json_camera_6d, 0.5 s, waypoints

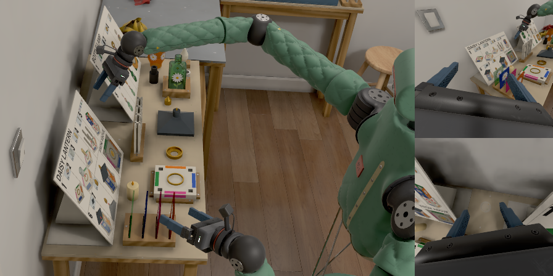R -369 -159 2007, -59 75 29, -42 -60 68, 68. L -70 197 1462, -78 -36 51, 56 -5 83, 110. Camera 2115, 9 -77 -63
{"right": {"position": [-0.369, -0.159, 2.007], "rotation": [-0.687, -0.277, -0.671, -0.424, -0.597, 0.681], "gripper": 0.068}, "left": {"position": [-0.070, 0.197, 1.462], "rotation": [0.271, -0.933, -0.237, 0.561, -0.047, 0.826], "gripper": 0.110}}

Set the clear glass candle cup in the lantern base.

{"right": {"position": [-0.406, -0.047, 2.070], "rotation": [-0.890, -0.333, -0.313, -0.035, -0.632, 0.774], "gripper": 0.068}, "left": {"position": [-0.070, 0.197, 1.462], "rotation": [0.272, -0.932, -0.238, 0.561, -0.047, 0.827], "gripper": 0.110}}
